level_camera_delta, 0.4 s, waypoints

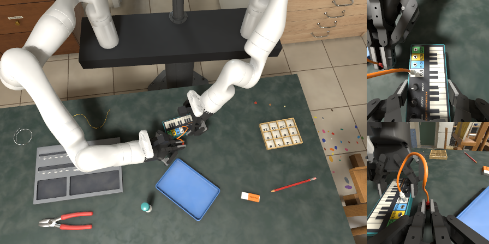R -9 904 271, 84 47 28, 32 0 -95, 7. L 23 919 361, -48 86 -16, -31 0 95, 69. Camera 1744, 1 93 37, 100 -1 0

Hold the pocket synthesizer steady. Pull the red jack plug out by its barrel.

R500500500500500500517 L501506501500500499490
